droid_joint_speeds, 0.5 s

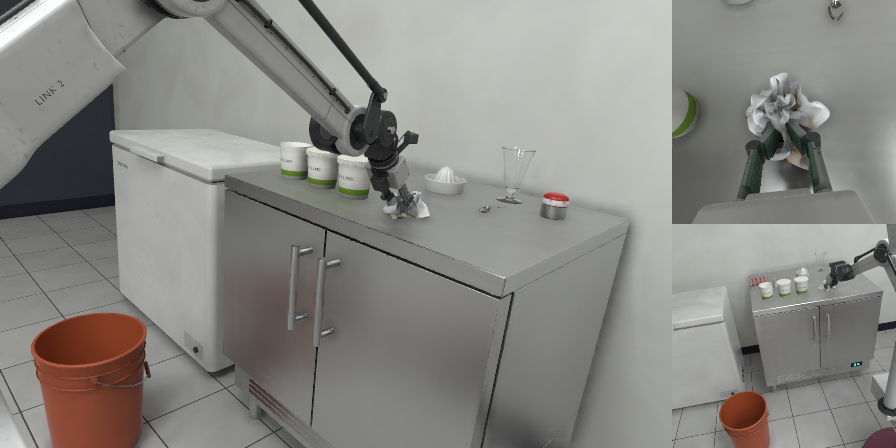R joints -8 51 120 0 52 0, 981 128 886, 61 8 -79, 13 -99 0, 4. Torso joints 231. Base. Camera 77 -548 1179, 68 67 -29, 72 -69 8

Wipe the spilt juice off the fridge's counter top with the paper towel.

[0.00, 0.11, -0.11, 0.01, 0.00, 0.00, 0.95, 0.000, 0.000, 0.000, 0.000]
